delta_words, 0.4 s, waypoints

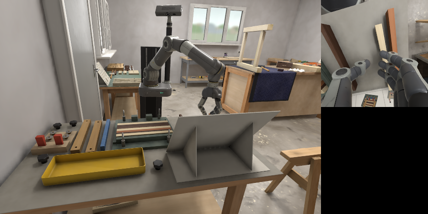R 313 417 941, 1 100 0, 99 -1 -10, 22, tips 0 -24 176, 30 22 178, 0 21 178, -30 21 178. Base. Camera 1353, 1 37 93, 100 -3 0

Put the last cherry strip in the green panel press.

R right 85 down 4 away 14 ccw 16 tipleft 4 close 1t500500501i500500500m500500500r500500500 B500500500
